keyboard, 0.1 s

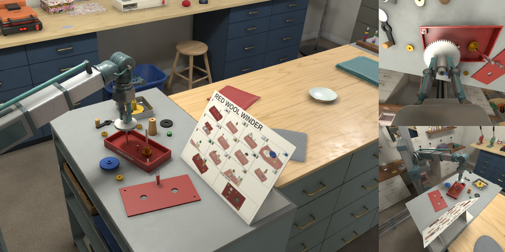R -219 841 1298, 0 100 0, 79 0 -61, 21. Base. Camera 986, 2 56 83, 100 -4 0

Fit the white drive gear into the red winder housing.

> f7 x11
